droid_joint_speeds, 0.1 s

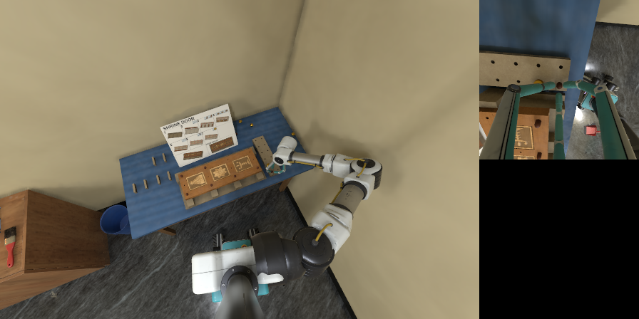R joints 71 56 -108 104 76 -57 -117, 493 -282 56, -3 12 -99, -98 19 5, 20, tips 0 -17 199, 14 8 199, -14 8 199. Torso joints 532. Base. Camera 36 -18 1235, 43 -5 -90, -13 -99 0

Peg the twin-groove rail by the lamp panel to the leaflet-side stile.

[-0.04, -0.03, 0.00, -0.04, -0.03, 0.03, 0.00, 0.89, 0.000, 0.000, 0.000, 0.000, 0.000, 0.000, 0.000, 0.000, 0.000, 0.000, 0.000, 0.000, 0.00]
